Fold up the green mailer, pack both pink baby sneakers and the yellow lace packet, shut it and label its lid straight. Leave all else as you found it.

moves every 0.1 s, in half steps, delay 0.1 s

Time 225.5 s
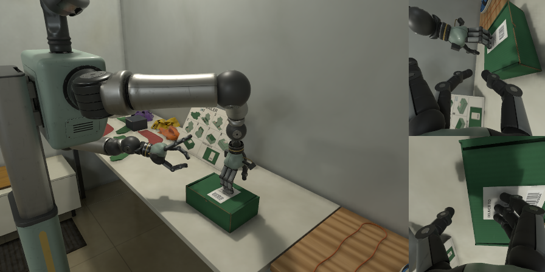C521 R533641493506600506427509432078t500446645i523549646m500543647r477542647e517533425 L480624510596523486475594477016t500518645i523398629m500484647r477399631e339618552

R466512467i500507500m500511500r500511500 L505500493500500498500e506498497
R466512465m500510499r500511499 L511506479e512510485
R468512465i500502499m500510499r500510499 Le505504493
R464514467i500499500m500509499r500509499
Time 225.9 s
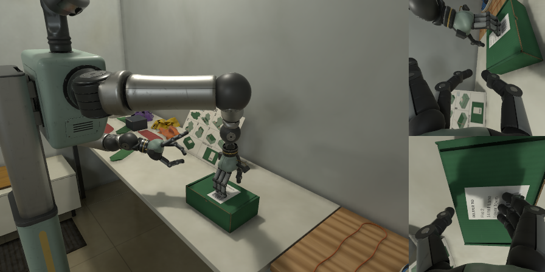C521 R527641487506600506427508432086t500447645i523554647m500550647r477551647e517532419 L480624511596522485475594477016t500518645i523398629m500484647r477399631e339618552

R466510469
R480490481r500505500
R498466498r500502500
R512436514i500501500m500497501r500496501
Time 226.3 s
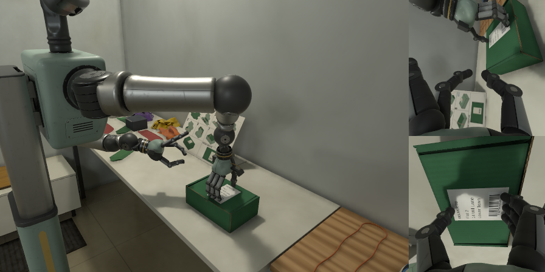C521 R523640483506600505427508432092t500447645i523553647m500557646r477558646e516532414 L480624511596522486475594477016t500518645i523398629m500484647r477399631e339618551

R517420521i500499500m500495501r500495501
R519418523
R517430521r500497500
R510458514m500498500
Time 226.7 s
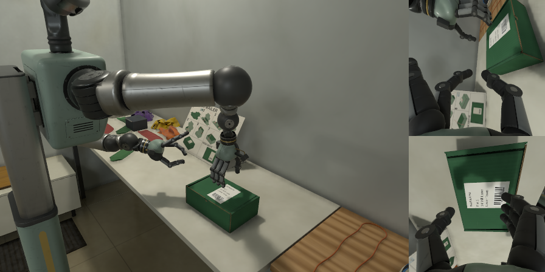C521 R527624487506600506427509432089t500447645i523552647m500554647r477554647e515525415 L480624511596522486475594477016t500518645i523398629m500484647r477399631e339618551

R501486504
hold
hold
hold
hold
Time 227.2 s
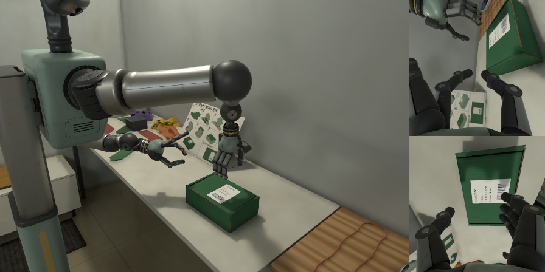C521 R528621488506600506427509432088t500447645i523552647m500552647r477552647e515524415 L480624511596522486475594477016t500518645i523398629m500484647r477399631e339618551

L496498499
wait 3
R513488461501516504500t500502500i500496500m500497500r500497500 Lt500503500m500496500
R530480425501532510500t500506500i500493500m500493500r500493500 Lt500507500m500493500
R531478417502534512500t500509500i500490500m500490500r500490500 Lt500510500m500490500
